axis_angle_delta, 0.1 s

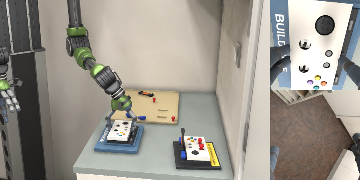R 310 -221 1003, 58 0 -82, 82 0 58, 126, tips 0 -75 146, 12 74 147, -12 74 147. L 492 190 888, -2 -1 -100, 74 67 -2, 80, tips 0 48 145, 12 -49 147, -12 -49 147. Base. Camera 1600 -653 1534, -73 61 -32, 64 77 0

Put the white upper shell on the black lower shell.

right position: 0.0 0.0 0.0; index: 0.0 0.0 0.0; middle: 0.0 0.0 0.0
left position: 0.0 0.0 -0.1; gripper: 7.2; thumb: 0.0 -0.2 0.0; index: 0.0 0.1 0.0; middle: 0.0 0.1 0.0
